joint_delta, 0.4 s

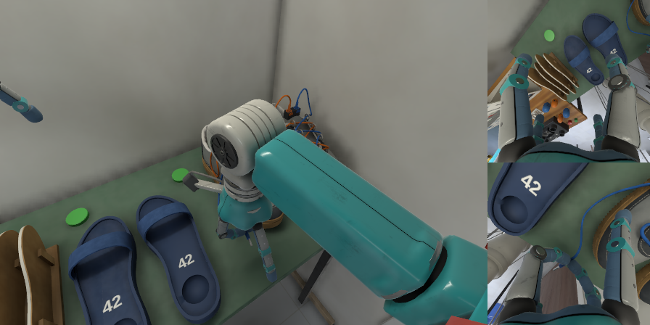R joints -4 -9 -14 103 -10 -100 108, 310 -173 85, 1 0 -100, -13 -99 0, 0, tips 0 -6 112, 84 0 118, 0 7 112, -87 0 116. L joints 74 30 -69 84 -101 89 -23, 479 88 312, 0 0 -100, 0 -100 0, 126, tips 0 73 123, 73 0 123, 0 -73 123, -73 0 123. Torso joints 665. Base. Head -36 44. Camera 142 -48 463, 58 -42 -70, -59 -81 0

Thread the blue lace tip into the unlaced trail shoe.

R505496499533495460496499t500505496i502500498m500493495r505500503
